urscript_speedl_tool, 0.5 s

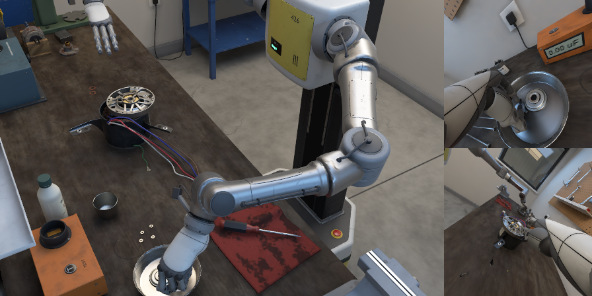R -367 751 1372, 7 97 -22, 33 -23 -92, 39, tips 30 105 101, 29 155 105, 5 165 111, -19 157 105. L -104 909 596, -5 100 -8, 52 9 85, 9, tips 17 -32 122, 18 -66 124, 7 -49 67, -11 -47 60. Camera 1810, 0 65 76, 100 0 0

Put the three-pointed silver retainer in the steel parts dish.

speedl(in_tool([0.000, 0.000, 0.000, 0.00, 0.00, 0.00]), a=5) # right
rq_move(159) # right
set_thumb([0.000, 0.000, 0.000]) # right
set_index([0.000, 0.000, 0.000]) # right
set_middle([0.000, 0.000, 0.000]) # right
set_ring([0.000, 0.000, 0.000]) # right
speedl(in_tool([0.000, 0.000, 0.000, 0.00, 0.00, 0.00]), a=5) # left
rq_move(212) # left
set_thumb([-0.002, 0.010, 0.000]) # left
set_index([-0.002, -0.014, -0.002]) # left
set_middle([0.000, 0.002, 0.016]) # left
set_ring([0.000, 0.003, 0.015]) # left
